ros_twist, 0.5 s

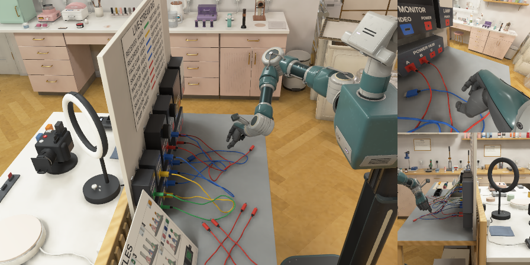R 442 -290 65, 50 -1 -87, 2 -100 2, 17, tips 15 24 124, 15 69 125, 7 43 74, -10 40 66, -22 39 60. Base. Camera 577 896 972, 0 -81 -58, -100 3 -3

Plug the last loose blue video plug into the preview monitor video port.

twist: {linear: {x: 0.185, y: 0.024, z: 0.002}, angular: {x: 0.06, y: -0.18, z: 0.45}}
gripper: {position: 0.016}
thumb: {thumb_x: 0.000, thumb_y: 0.000, thumb_z: 0.000}
index: {index_x: 0.000, index_y: 0.000, index_z: 0.000}
middle: {middle_x: 0.000, middle_y: 0.000, middle_z: 0.000}
ring: {ring_x: 0.000, ring_y: 0.000, ring_z: 0.000}
little: {little_x: 0.000, little_y: 0.000, little_z: 0.000}
cmd_vel: {linear: {x: 0.000, y: 0.000}, angular: {z: 0.000}}
